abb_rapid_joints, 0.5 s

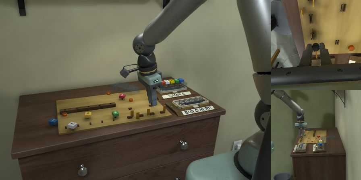R joints -16 19 16 118 -19 51 -47, 416 170 61, 0 -20 -98, 100 3 0, 16. Torso joints 564. Base. Camera -296 517 433, 86 -33 -38, -35 -94 2
MoveAbsJ [-15.8,19.0,16.0,117.8,-19.1,51.4,-47.3], vmax, fine, tool0;
g_MoveTo 16.4;
Set_torso [564.3];
Set_base [0.0,0.0,0.0];

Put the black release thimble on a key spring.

MoveAbsJ [-6.8,16.4,10.5,121.8,-24.0,49.0,-57.5], vmax, fine, tool0;
g_MoveTo 9.5;
